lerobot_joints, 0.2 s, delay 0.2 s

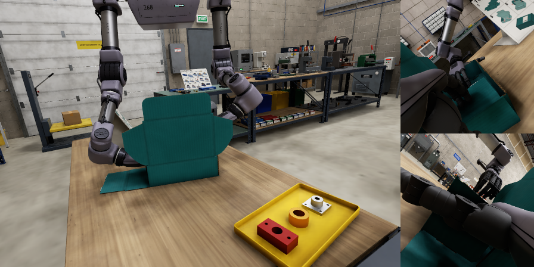R joints 9 2 49 71 -77 -124, 330 -78 -3, 6 48 -88, -4 88 47, 58, tips 123 11 37, 24 85 126, 5 84 124, -14 85 122, -36 86 110. L joints -13 2 99 53 -82 -89, 297 126 88, 2 -24 -97, -10 97 -24, 50, tips 15 -16 124, 24 -81 126, 5 -82 126, -14 -78 122, -35 -78 109. Torso joints 672. Base. Camera 1075 20 378, -95 8 -30, 11 99 -7
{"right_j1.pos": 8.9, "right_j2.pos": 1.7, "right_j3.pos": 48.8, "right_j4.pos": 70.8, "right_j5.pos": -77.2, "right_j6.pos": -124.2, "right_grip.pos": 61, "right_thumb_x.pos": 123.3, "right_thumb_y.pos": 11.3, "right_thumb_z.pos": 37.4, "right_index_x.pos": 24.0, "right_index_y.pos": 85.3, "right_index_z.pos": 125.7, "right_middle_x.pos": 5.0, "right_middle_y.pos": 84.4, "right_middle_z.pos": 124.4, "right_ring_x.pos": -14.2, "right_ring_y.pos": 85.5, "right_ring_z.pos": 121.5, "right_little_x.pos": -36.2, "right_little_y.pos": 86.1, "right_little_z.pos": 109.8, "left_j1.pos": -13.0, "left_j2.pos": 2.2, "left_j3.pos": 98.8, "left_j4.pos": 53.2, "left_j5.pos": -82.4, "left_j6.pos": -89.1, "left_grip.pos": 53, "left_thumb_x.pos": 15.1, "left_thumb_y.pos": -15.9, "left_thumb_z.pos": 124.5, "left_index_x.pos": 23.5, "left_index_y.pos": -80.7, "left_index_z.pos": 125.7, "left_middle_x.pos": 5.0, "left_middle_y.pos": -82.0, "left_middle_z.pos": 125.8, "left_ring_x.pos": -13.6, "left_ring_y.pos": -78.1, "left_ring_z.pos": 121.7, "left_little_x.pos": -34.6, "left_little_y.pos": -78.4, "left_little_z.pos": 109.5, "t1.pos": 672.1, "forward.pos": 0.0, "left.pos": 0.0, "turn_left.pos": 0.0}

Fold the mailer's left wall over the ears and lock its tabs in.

{"right_j1.pos": 8.9, "right_j2.pos": 1.5, "right_j3.pos": 47.5, "right_j4.pos": 70.6, "right_j5.pos": -76.1, "right_j6.pos": -125.3, "right_grip.pos": 45, "right_thumb_x.pos": 123.9, "right_thumb_y.pos": 12.1, "right_thumb_z.pos": 38.0, "right_index_x.pos": 24.0, "right_index_y.pos": 81.1, "right_index_z.pos": 125.9, "right_middle_x.pos": 5.0, "right_middle_y.pos": 81.1, "right_middle_z.pos": 124.8, "right_ring_x.pos": -14.4, "right_ring_y.pos": 86.3, "right_ring_z.pos": 121.3, "right_little_x.pos": -36.0, "right_little_y.pos": 86.1, "right_little_z.pos": 109.8, "left_j1.pos": -12.6, "left_j2.pos": 2.7, "left_j3.pos": 94.7, "left_j4.pos": 57.3, "left_j5.pos": -78.7, "left_j6.pos": -94.8, "left_grip.pos": 52, "left_thumb_x.pos": 15.4, "left_thumb_y.pos": -15.8, "left_thumb_z.pos": 124.5, "left_index_x.pos": 23.7, "left_index_y.pos": -78.2, "left_index_z.pos": 125.9, "left_middle_x.pos": 5.0, "left_middle_y.pos": -81.5, "left_middle_z.pos": 126.3, "left_ring_x.pos": -14.1, "left_ring_y.pos": -78.7, "left_ring_z.pos": 121.6, "left_little_x.pos": -34.6, "left_little_y.pos": -78.8, "left_little_z.pos": 109.5, "t1.pos": 671.3, "forward.pos": 0.0, "left.pos": 0.1, "turn_left.pos": 0.0}
